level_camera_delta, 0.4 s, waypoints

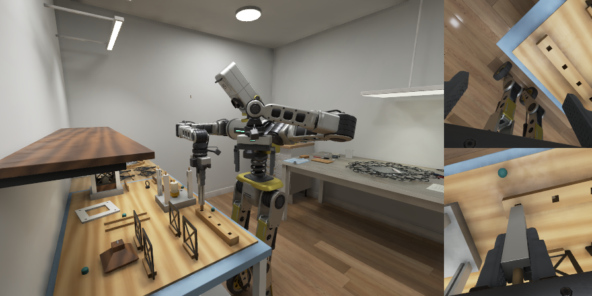R -100 306 883, 0 100 0, 55 0 -83, 22. L 110 194 680, 0 100 0, -92 0 38, 110. Base. Camera 486, 0 17 99, 100 1 0

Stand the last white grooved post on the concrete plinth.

R499464570500500500478 L500500500 B500500500
